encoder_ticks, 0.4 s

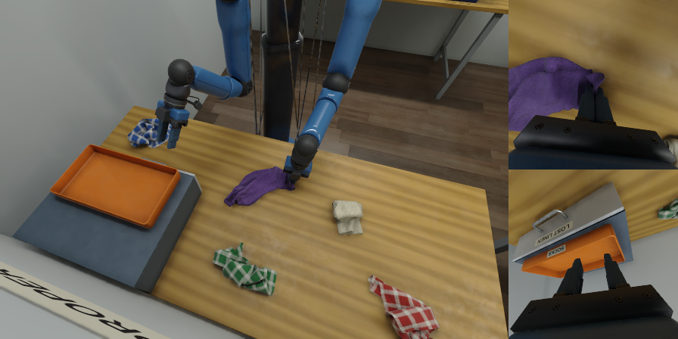R joints 46 -7 144 0 -98 0, 339 -487 256, 43 -45 -79, 72 69 0, 40. L joints -36 13 82 7 -94 14, 423 -65 17, -5 -11 -99, 38 92 -12, 6. Torso joints 728. Base. Camera 900 -262 885, -54 5 -84, 16 99 -4
2576,1967,3682,2050,929,2048,40,1639,2195,2985,2125,983,2205,6,728,0,0,2048

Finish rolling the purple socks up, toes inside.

2576,1967,3682,2050,929,2048,40,1593,2212,2996,2044,931,2251,4,728,0,0,2048
